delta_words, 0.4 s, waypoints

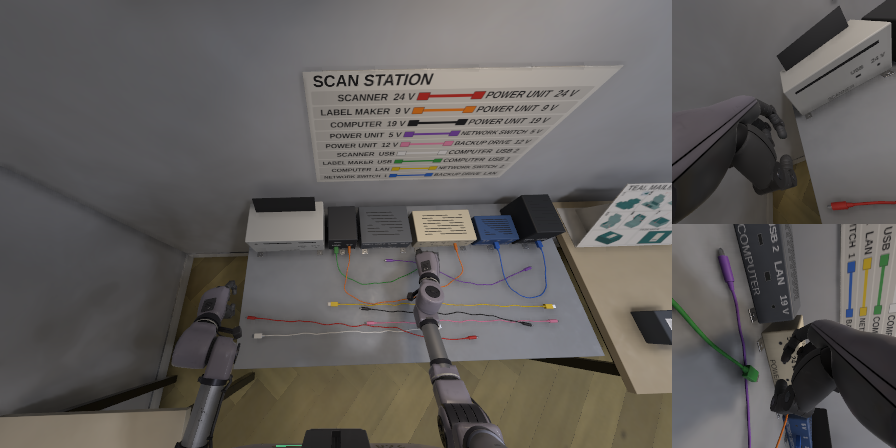R 372 875 229, 61 73 30, -30 -14 94, 14, tips 16 26 109, 23 67 110, 5 43 74, -11 40 66, -27 37 60. L -333 767 73, -2 99 10, 20 10 -98, 13, tips 16 -27 108, 23 -66 109, 5 -43 74, -11 -40 66, -27 -38 59. Base. Head 0 66. Camera 934, 0 91 41, 100 0 0

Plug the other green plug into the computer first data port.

R right 4 away 4 ccw 3t500499500i501501500m500500500r500500500l500500500 L right 0 close 1t499500500i500500500m500500499r500500500l500500500
